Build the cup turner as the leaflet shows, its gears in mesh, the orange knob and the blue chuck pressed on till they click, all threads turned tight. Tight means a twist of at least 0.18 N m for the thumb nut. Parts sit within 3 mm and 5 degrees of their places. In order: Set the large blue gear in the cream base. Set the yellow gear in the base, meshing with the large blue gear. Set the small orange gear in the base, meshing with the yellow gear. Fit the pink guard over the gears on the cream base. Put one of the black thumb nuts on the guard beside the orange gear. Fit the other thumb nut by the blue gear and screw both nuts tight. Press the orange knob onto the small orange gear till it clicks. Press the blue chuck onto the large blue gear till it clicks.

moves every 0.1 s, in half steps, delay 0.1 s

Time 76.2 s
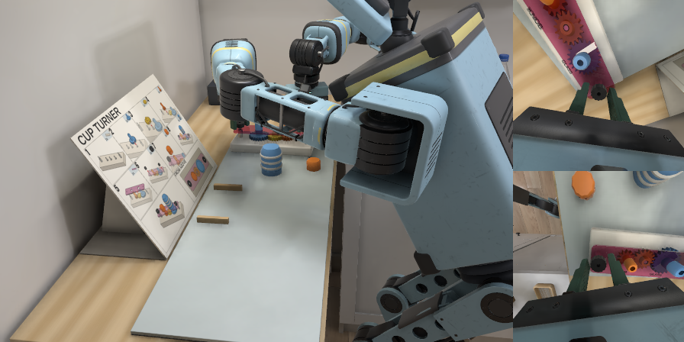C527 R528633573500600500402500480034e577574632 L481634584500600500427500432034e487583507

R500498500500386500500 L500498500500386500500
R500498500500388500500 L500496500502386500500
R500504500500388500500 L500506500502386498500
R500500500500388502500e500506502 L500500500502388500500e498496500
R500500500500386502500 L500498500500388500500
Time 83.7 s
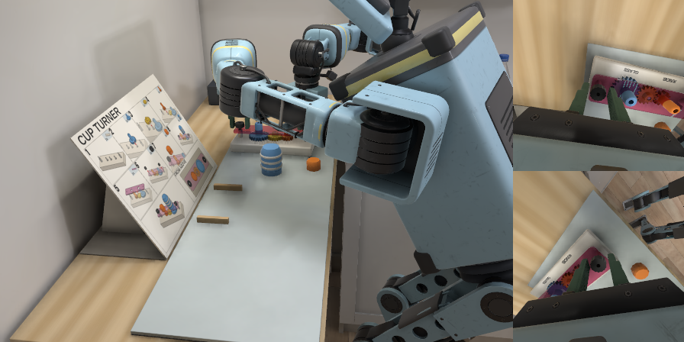C527 R528633573500600500578500437034e577580633 L481635584500600500599500487034e488581507

R500498500500386500500 L500498498500388500500
R500500500500386502500 L500498502502386500500
R500504500500386500500e500508502 L500506500500386500500
R500500500500386500500 L500498500500386500500
R500500500500388500500 L500498500502388500500
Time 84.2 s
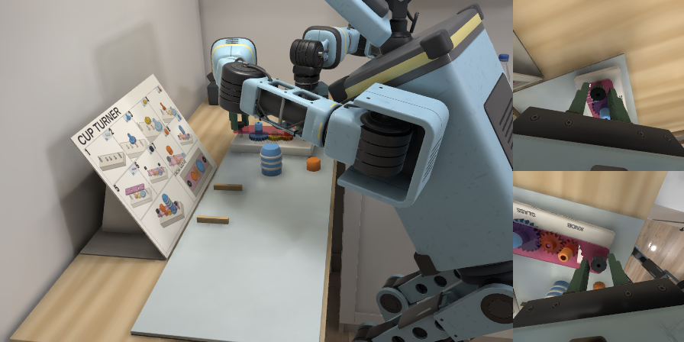C527 R528633573500600500592500539034e576584633 L481635584499600499559501581034e488580507

R500500500500388502500 L500500500502388500500e500492498
R500500500500388502500 L500502500500388500500
R500500500500388500500 L502500500500388500500
R500500500500388500500e498504498 L500502500500386500500e504494499
R500500500500390502480 L498500500502388500480
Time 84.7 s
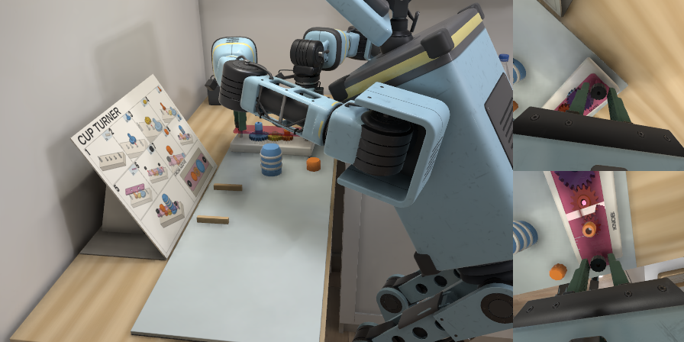C527 R528634573500600500511500599034e576587633 L481635584500600499458500591034e488579507

R500500500500424502500 L500498500502426500500
R500500500502470500500 L500498500500472500500
hold
hold
hold
R500500500500540500500 L500498500500548500500e502494500
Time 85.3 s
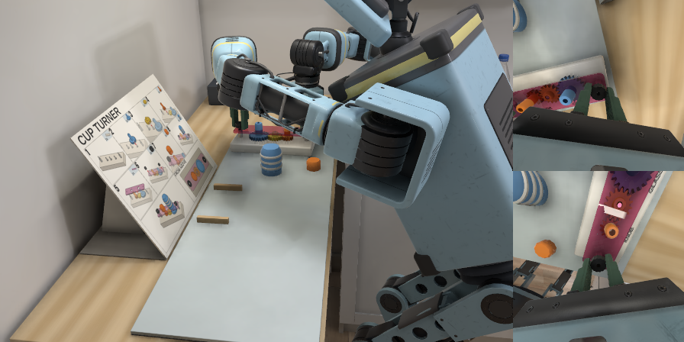C527 R528633573500600500467500594026e576588633 L481635584500600500423500564026e488578507

R500500500500580500500 L500498500500596500500
R500500500500596500500e502486500 L500498500500614500500
R500500500500596498500 L500498500498614500500
R500500500500596498500 L500498500498614500500
R500500500500594498500 L500498500498614500500
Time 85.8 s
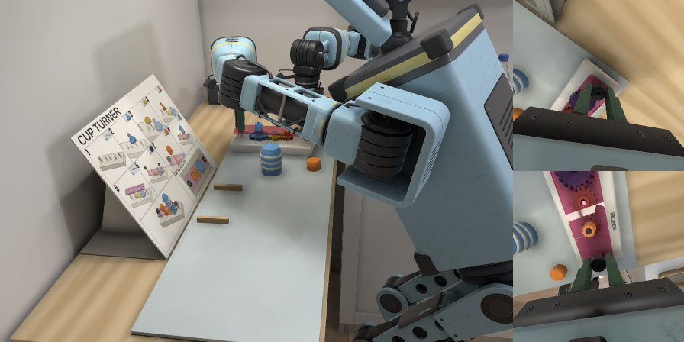C527 R528634573500600500532500595026e576586633 L481635584500600500490500600026e488578507

R500500500500594498500 L500498500498614500500e500504502
R500500500500596498500e502488502 L500498502498614500500
R500500500500596500500 L500498502498614502500
R500500500500594500500 L500498502498614502500e502498502
R500500500500594498500 L500498502498614502500
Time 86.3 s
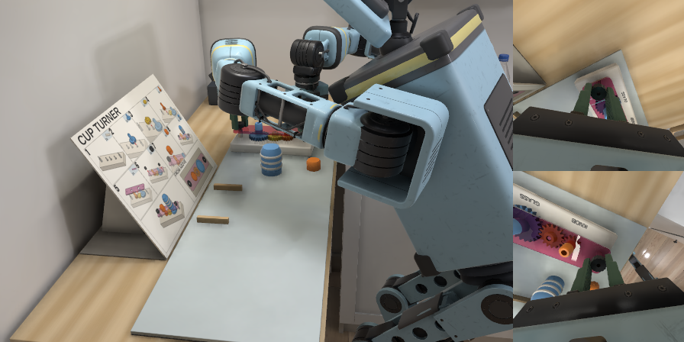C527 R528634573500600500594500534026e576584633 L481635584500600500583500556026e487581506

R500500500500596498500 L500498502498616502500
R500500500500594498500e500488498 L500498502498614502500
R500500500500596498500 L500498502500614502500
R500500500498596498500 L502498502500614502500e500498500
R500500500498594498500 L502498502500614502500
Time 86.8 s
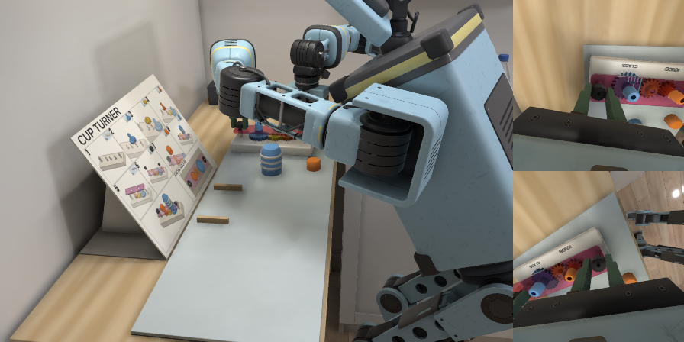C527 R528634573500600501585501447026e576582633 L481635584501600500588499453026e487582507

R500500500500594498500 L502498502500614502500
R500500500500594498500e502486498 L502498502500614502500e500500502
R500500500498596498500 L502498502500616502500
R500500500498596498500 L502498502500612502500
R500500500498586498500 L502498502500596500500
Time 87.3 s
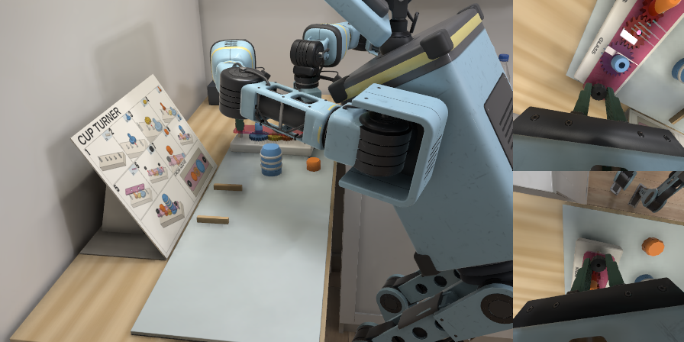C527 R528634573500600501513501401026e577579633 L481635584500600500501500400026e487583507

R500500500500572500500 L502498500500576500500e499494496
R500500500500552500500 L502498500500554500500
R500500500500536500500 L502498500500536500500
R500500500500522500500 L502498500500520500500
R500500500500512500500 L500498500500510500500
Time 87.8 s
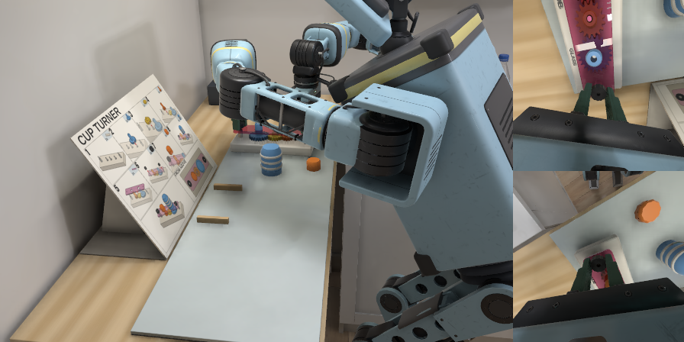C527 R528634573500600500458500409025e577578633 L481635584500600500443500418025e487583507

L500498502500506500500
hold
hold
R500500500500502500513 L500498500500504500513
hold
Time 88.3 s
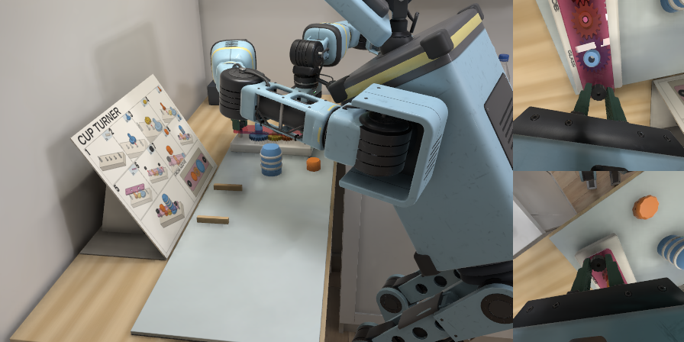C527 R528634573500600500454500411025e577578633 L481635584500600500440500420025e487583507

hold
hold
R500494500e504488501
R505468503
R514440509500500500540 L502496500
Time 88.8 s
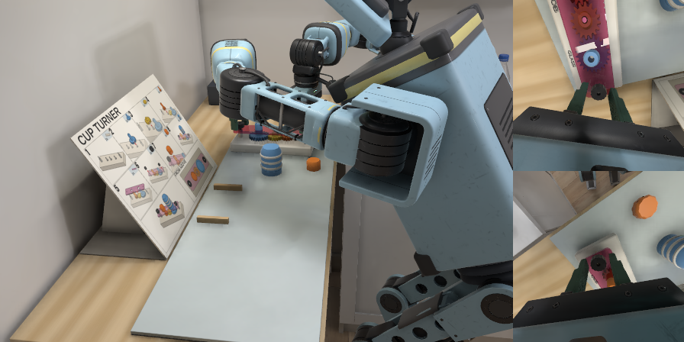C527 R528632573500600500453500412038e577577633 L481635584500600500439500421038e487583507

R539432529 L504468497
R563440550 L511444492500500500520
R576452560 L537452472
R577462560 L563474448
R578464560 L574494434
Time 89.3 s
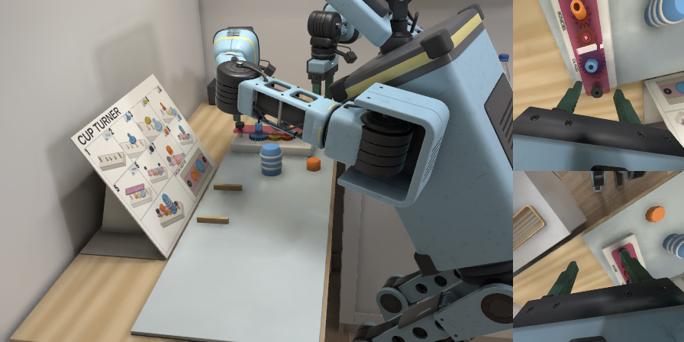C527 R543616584499600500453500412078e593572638 L487625580500600500439500421058e486578504

R580464561e609504516 L579506429e471490447
R573470557e600506508 L584514430e474490454
R561476549e580510502 L586514429e482498463
R546482537 L586516429e483502469
R531486524 L582516430e489500478
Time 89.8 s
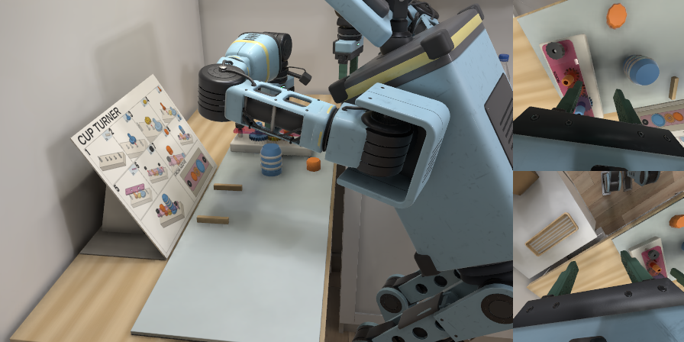C527 R562608599500600500453499412078e621574642 L509627561500600500439500421058e478577491

R517492515 L580520433
L575524438
L559528451
L542532465
L523530481
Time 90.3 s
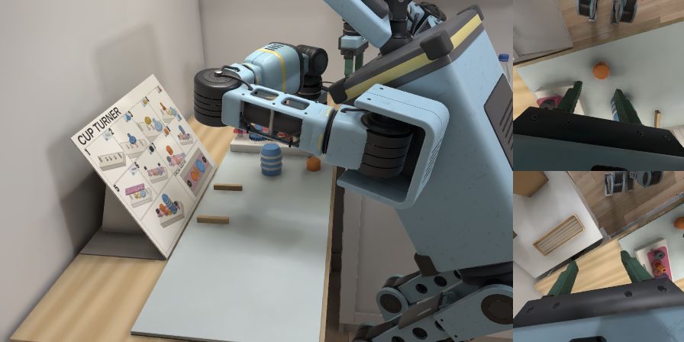C527 R565607602500600500453500412078e626575642 L529634544500600500439500421058e476579488

R500500500 L509526492
L502520500500500500500
L500510500
hold
hold
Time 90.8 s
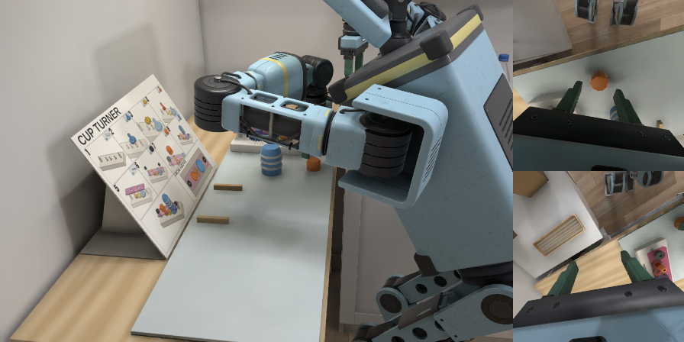C527 R565607602500600500453500412078e626575642 L530638543500600500439500421058e476581488

L502518500e500504502
L505534497e501512504
L504538497e498520502
L502534498e498518500
L500528500
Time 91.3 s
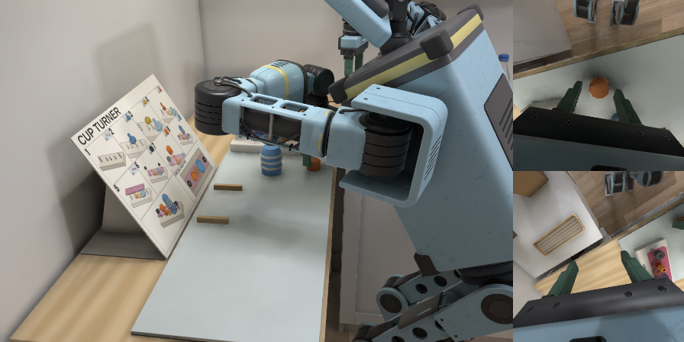C527 R565607602500600500453500412078e626575642 L531645543500600500439500421058e476584489

L500518502
L500510500
hold
hold
L500500500500500500468
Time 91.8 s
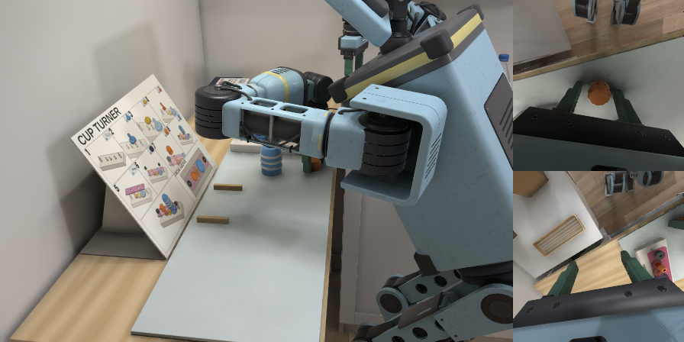C527 R565607602500600500453500412078e626575642 L531648543500600500439500421058e476586489

hold
hold
hold
hold
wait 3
L498466502
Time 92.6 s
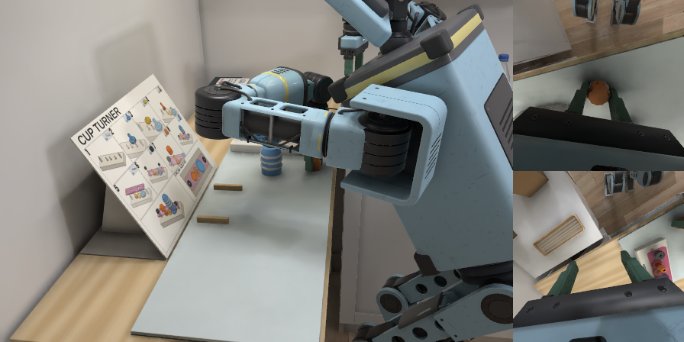C527 R565607602500600500453500412078e626575642 L531648543500600500439500421037e476586489

L496430509
L487410525
L479410545
L467422570e522458526
L458442586e525468534
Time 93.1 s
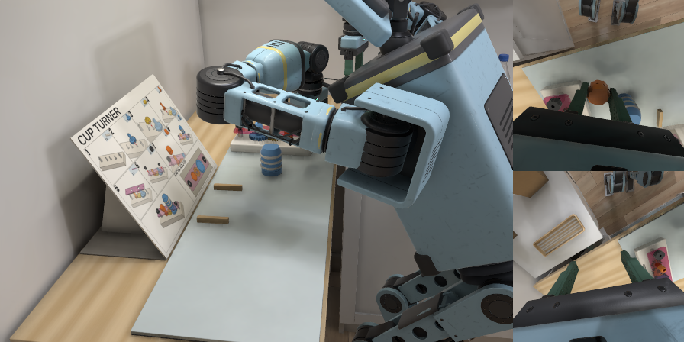C527 R565607602500600500453500412078e626575642 L527628550500600500439500421037e477577490

L454460593
L455476591
L464494575
L472510555
L484522532
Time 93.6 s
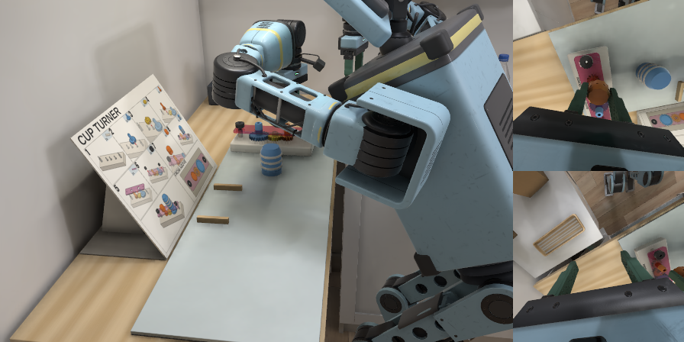C527 R565607602500600500453500412078e626575642 L516621573501600500439500421037e485574501

L495526513
L498518502
L500508498
L500504498
L500502500
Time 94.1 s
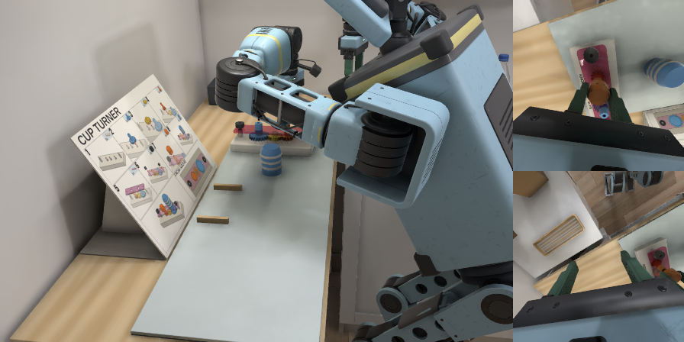C527 R565607602500600500453500412078e626575642 L515626575500600500439500421037e486577504

hold
hold
L500510502
L502520502e500504502
L502520502
L500516502
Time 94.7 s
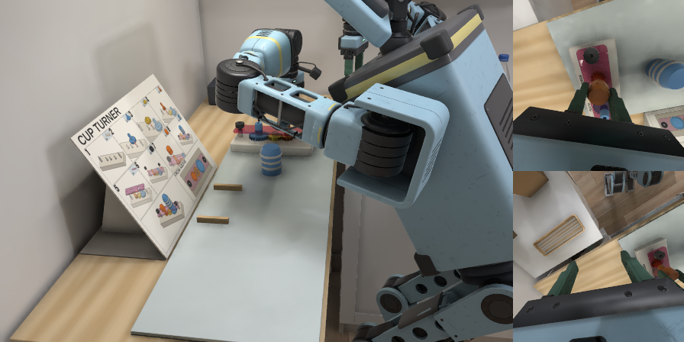C527 R565607602500600500453500412078e626575642 L515628576500600500439500421037e486577504

L500520500
L500522500
L500522500
L500522500
L500530500
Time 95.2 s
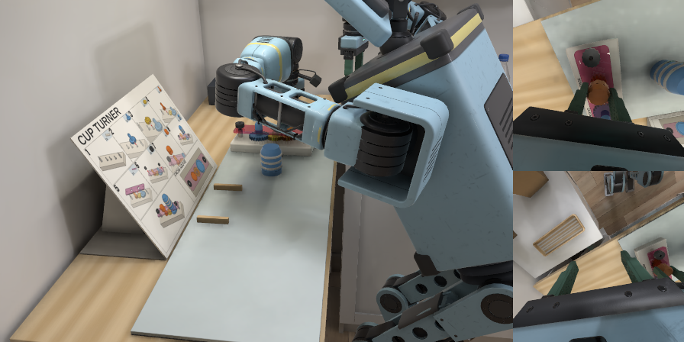C527 R565607602500600500453500412078e626575642 L515632576500600500439500421037e486580504

L500536500
L500538500
L498534500
L498522500
L498508500
L500498500
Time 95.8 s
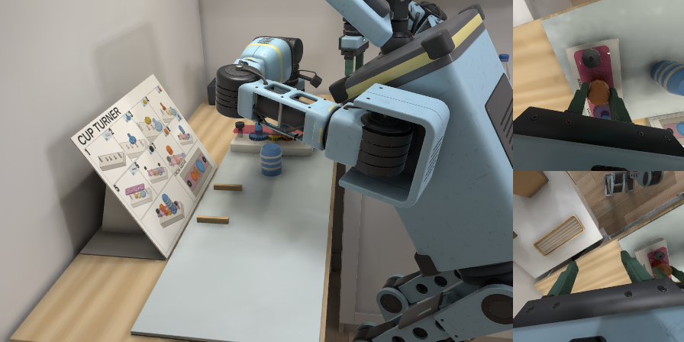C527 R565607601500600500453500412078e626575642 L515633576500600500439500421037e486580504

L500492500
hold
L500494500
L500498500
hold
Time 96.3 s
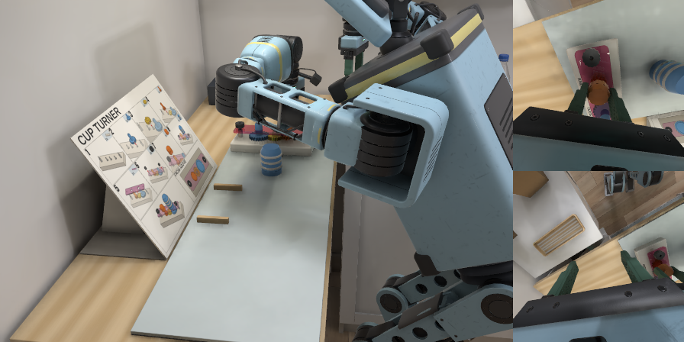C527 R565607602500600500453500412078e626575642 L515632576500600500439500421037e486580504

hold
L500506500e500494498
L500510500500500500513
L500508500
hold
hold
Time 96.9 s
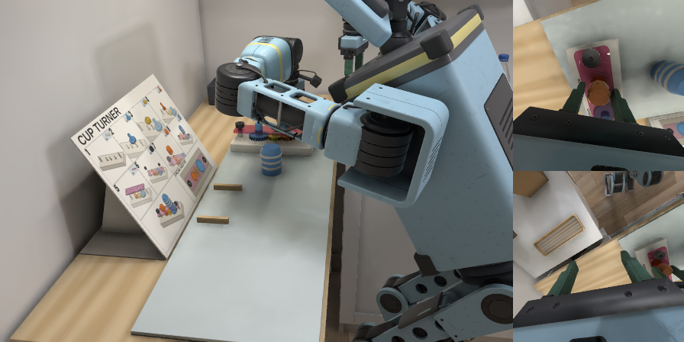C527 R565607602500600500453500412078e626575642 L515633576500600500439500421050e486580504

L500492500
L499460496
R495500497 L497430486500500500540
R477504476 L487432447500500500540
R452510453 L475452407500500500540e455472419
